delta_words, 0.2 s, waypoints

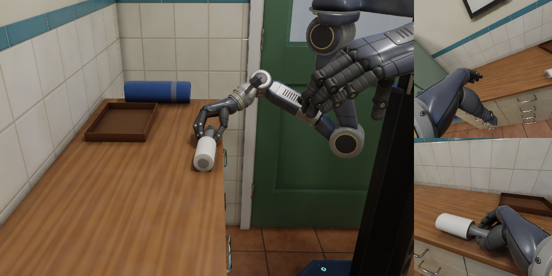R 1 456 940, -23 76 -61, -97 -25 5, 16, tips 16 30 124, 21 61 125, 4 61 125, -13 57 121, -28 58 110. L 192 187 487, -27 94 20, 96 23 18, 96, tips 15 12 123, 21 -106 124, 4 -106 125, -13 -107 122, -28 -104 102. Camera 487, 0 44 90, 100 0 0

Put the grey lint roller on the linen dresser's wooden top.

R left 1 up 12 near 1 tipaway 0 close 16t500519494i499487496m500494497r500498499l500497499 L right 0 tipaway 0
